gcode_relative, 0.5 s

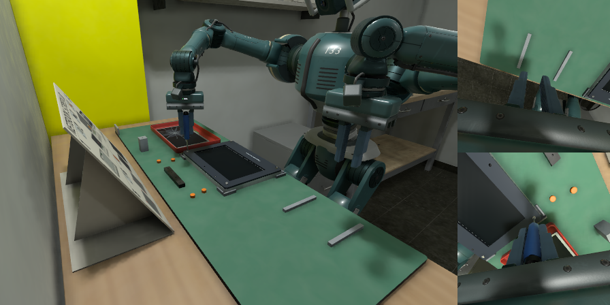R 524 -120 107, 0 0 -100, 93 -37 0, 18. L 374 360 182, 0 0 -100, 21 -98 0, 22. Base. Camera 793 647 392, -44 -80 -41, -88 48 2

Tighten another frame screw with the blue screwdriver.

T1 G91 G1 X-0.4 Y-0.4 Z4.9 A0.1 B-0.1 C8.8 S0.3
